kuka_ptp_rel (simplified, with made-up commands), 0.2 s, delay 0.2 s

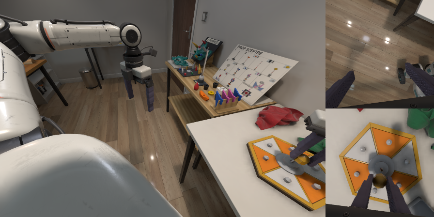R joints 95 20 -93 59 -84 92 -147, 590 -156 92, -2 1 -100, 10 -100 -1, 33. L joints -16 109 22 110 109 -88 26, 377 420 152, 0 0 -100, 0 -100 0, 128. Torso joints 269. Base. Camera 133 58 468, 56 52 -64, 68 -74 0

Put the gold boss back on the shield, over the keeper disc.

R: PTP_REL {A1 -0.18, A2 -0.31, A3 -0.02, A4 -0.67, A5 -0.04, A6 -0.11, A7 -0.51}
R: GRIP(0.0)
L: PTP_REL {A1 -0.07, A2 0.05, A3 0.02, A4 -0.05, A5 0.03, A6 0.04, A7 -0.03}
